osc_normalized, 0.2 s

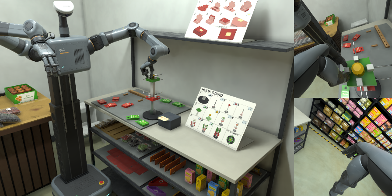R 524 -303 520, 0 0 -100, 100 0 0, 96, tips 17 -13 122, 29 106 123, 6 107 125, -18 107 121. L 438 413 338, -1 22 -98, 93 36 7, 9, tips 16 -28 124, 25 -63 125, 6 -45 65, -14 -43 57. Base. Camera 1685 -734 806, -69 63 -35, 67 74 -1

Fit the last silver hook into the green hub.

[0.000, 0.000, 0.000, 0.000, 0.000, 0.000, -1.00, 0.000, 0.000, 0.000, 0.000, 0.000, 0.000, 0.000, 0.000, 0.000, 0.000, 0.000, 0.000, 0.003, -0.093, 0.076, 0.000, 0.000, 0.000, 0.35, 0.006, 0.066, 0.000, 0.008, -0.068, 0.000, 0.000, 0.002, 0.030, 0.000, 0.000, 0.013, 0.000, 0.000, 0.000]
